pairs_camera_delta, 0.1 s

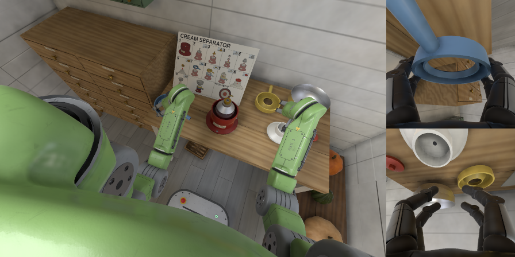R 450 -80 731, 35 -11 93, -85 -47 26, 42, tips 19 -29 146, 18 29 147, -18 28 146, -18 -29 146. L -130 -120 803, -35 -2 94, -80 53 -28, 123, tips 19 71 147, 18 -68 147, -18 -68 147, -18 70 146. Base. Camera 736, 0 -48 -88

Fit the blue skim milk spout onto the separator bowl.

R: position x=+0 y=+0 z=+0 grip=+1 thumb thumb_x=+0 thumb_y=-1 thumb_z=+0 index index_x=+0 index_y=+0 index_z=+0 middle middle_x=+0 middle_y=+0 middle_z=+0 ring ring_x=+0 ring_y=+0 ring_z=+0 | L: position x=+31 y=-14 z=-33 rotation rx=+0.0 ry=+4.6 rz=+8.4 grip=-15 thumb thumb_x=+0 thumb_y=-21 thumb_z=+4 index index_x=+0 index_y=+37 index_z=+4 middle middle_x=+0 middle_y=+39 middle_z=+3 ring ring_x=+0 ring_y=-43 ring_z=+3 | base forward=+0 left=+0 turn_left=+0.0
